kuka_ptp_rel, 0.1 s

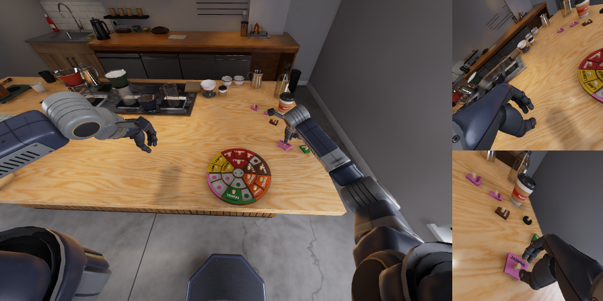R joints 33 62 -65 70 21 -84 62, 644 -281 1005, 0 -1 -100, 80 -61 0, 20, tips 15 29 124, 23 64 125, 6 65 125, -10 40 66, -22 39 59. L joints 78 100 -79 119 78 -67 45, 446 273 1152, 0 0 -100, -100 1 0, 15, tips 15 -32 125, 24 -62 126, 6 -61 125, -9 -40 66, -21 -39 59. Torso joints 674. Base. Camera 112 3 1531, 65 2 -76, 3 -100 0

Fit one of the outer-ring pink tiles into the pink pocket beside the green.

R: PTP_REL {A1 -0.26, A2 -0.18, A3 -0.05, A4 -0.50, A5 -0.19, A6 0.43, A7 0.11}
R: GRIP(20.2)
